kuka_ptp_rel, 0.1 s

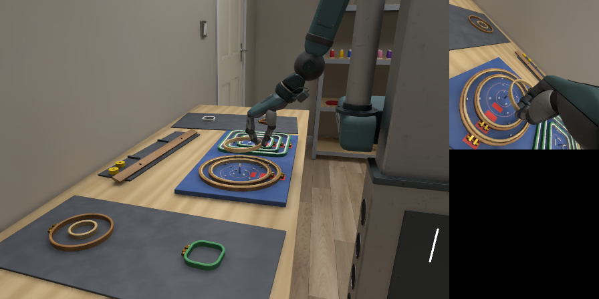R joints -91 19 144 -20 0, 40 398 103, 0 0 -100, -1 100 0, 0, tips 14 39 124, 21 54 125, 4 54 125. Torso joints 649. Base. Camera -843 266 400, 91 24 -34, 26 -97 0

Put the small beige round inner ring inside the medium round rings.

GRIP(0.0)
SET_base({forward -11.4, left 0.0, turn_left -0.07})
